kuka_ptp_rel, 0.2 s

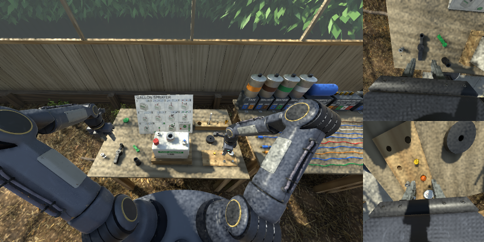R joints 20 43 7 107 -48 34 -47, 434 -284 59, 0 0 -100, 96 -28 0, 41. L joints 30 25 6 94 -25 54 -11, 440 422 196, 1 -1 -100, 0 -100 1, 41. Torso joints 507. Base. Head 0 49. Camera 51 0 798, 66 0 -75, 0 -100 0

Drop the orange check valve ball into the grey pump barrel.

R: PTP_REL {A1 -0.05, A2 2.38, A3 -1.33, A4 -0.45, A5 -1.41, A6 -2.44, A7 1.05}
L: PTP_REL {A1 -0.04, A2 0.01, A3 0.00, A4 0.00, A5 -0.01, A6 0.02, A7 0.05}
